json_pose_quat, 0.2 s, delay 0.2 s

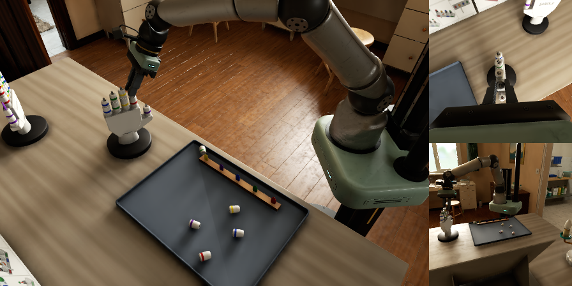R 703 -85 202, 46 19 -86, 39 -92 1, 17. Base. Camera 531 684 743, -6 -70 -71, -100 8 1
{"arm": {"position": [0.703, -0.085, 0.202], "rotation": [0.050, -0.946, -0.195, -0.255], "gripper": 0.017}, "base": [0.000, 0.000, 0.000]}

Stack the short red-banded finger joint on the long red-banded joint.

{"arm": {"position": [0.703, -0.084, 0.200], "rotation": [0.051, -0.947, -0.194, -0.251], "gripper": 0.034}}
